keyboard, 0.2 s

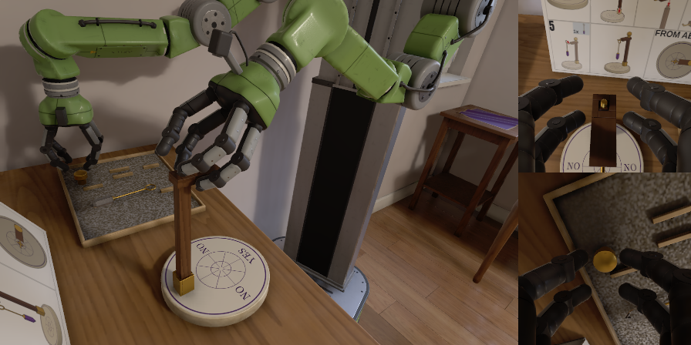R -364 365 627, 1 100 0, 96 0 29, 26, tips 19 -21 147, 18 21 147, -18 21 147, -18 -21 147. L -71 194 349, -59 64 -49, -64 0 77, 38, tips 18 27 147, 18 -27 147, -18 -26 147, -18 26 147. Camera 430, 5 49 87, 100 -10 0

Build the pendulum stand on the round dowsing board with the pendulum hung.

L> d2 r8 w2 x1 index 0 1 0
